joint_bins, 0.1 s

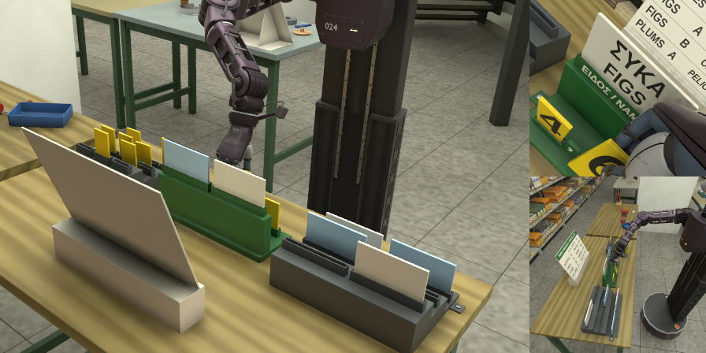R joints 84 15 -113 70 71 -53 73, 585 -18 120, -24 8 -97, 97 -7 -25, 1, tips 12 32 104, 18 46 105, 3 46 105, -9 34 55, -18 33 50. Torso joints 803. Base. Camera 1605 559 731, -79 -41 -46, -48 88 4

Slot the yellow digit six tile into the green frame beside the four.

127 128 129 128 128 128 128 0 128 128 128 128 128 128 128 128 128 128 128 128 128 128 128 127 128 128 128
